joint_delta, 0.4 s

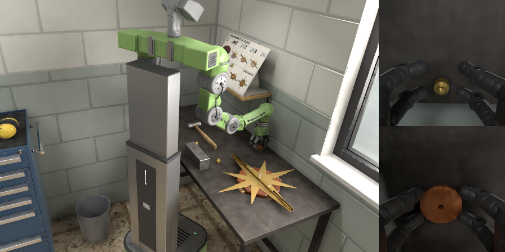R joints 16 -2 46 53 140 118 -28, 505 -319 835, 0 1 -100, -88 47 0, 42, tips 19 -29 147, 18 29 147, -18 29 147, -18 -32 147. L joints 28 10 31 63 133 130 76, 494 420 870, 0 0 -100, -88 47 0, 38, tips 19 27 147, 18 -27 146, -18 -27 146, -18 27 146. Torso joints 771. Base. Camera -1111 -904 1864, 72 50 -48, 59 -81 5

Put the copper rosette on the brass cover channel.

R500499501501500500499483t500509498i500487497m500487496r500513497 L509536442474551418543499i500501500m500501500r500499500 B500500500
